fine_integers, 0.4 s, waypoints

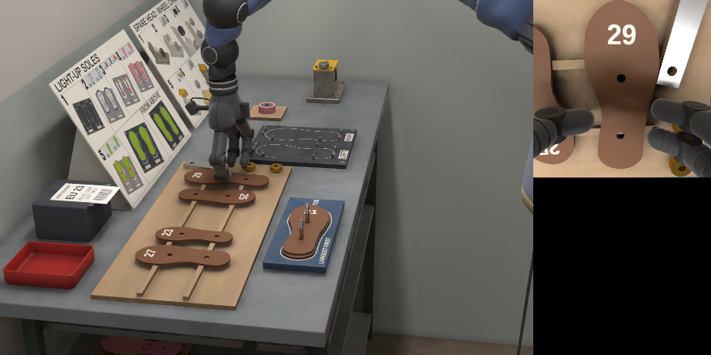R 692 -427 38, -5 1 -100, -44 -90 1, 52, tips 0 -38 162, 15 36 163, -15 36 163. Camera 870 1295 789, -13 -90 -41, -99 16 -3
69168,-42678,3762,-30569,7130,843,5153,0,-3799,16225,1517,3608,16301,-1517,3600,16308

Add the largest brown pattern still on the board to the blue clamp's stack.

69378,-42978,3428,-30352,8069,1315,5193,0,-3805,16218,1517,3647,16311,-1517,3637,16318
